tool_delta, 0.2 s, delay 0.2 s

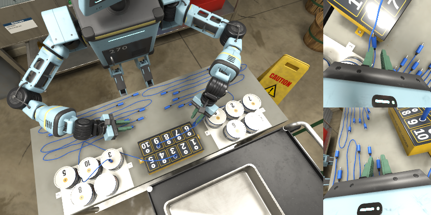R -174 827 311, 76 58 29, 36 0 -93, 22. L 156 827 346, -29 92 -28, -70 0 71, 22. Base. Camera 876, -1 90 44, 100 1 0

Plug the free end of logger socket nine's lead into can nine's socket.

R500500500 L508489513500500500500 B500500500
